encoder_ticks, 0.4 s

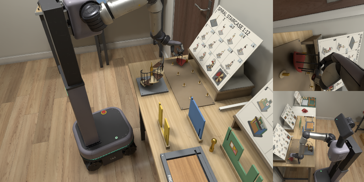R joints 111 10 16 101 49 66 -63, 531 -227 81, 6 -59 -80, 95 -20 22, 0, tips 15 31 90, 16 42 91, 5 37 60, -8 34 53. Torso joints 831. Base. Camera -174 -1185 856, 29 69 -67, 90 -43 -5
3307,2162,2236,3202,2610,2796,1332,0,15,31,90,16,42,91,5,37,60,-8,34,53,831,0,0,2048

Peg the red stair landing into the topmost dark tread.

3321,2165,2235,3212,2613,2796,1329,0,15,34,89,16,40,90,5,37,57,-8,35,50,831,0,0,2048
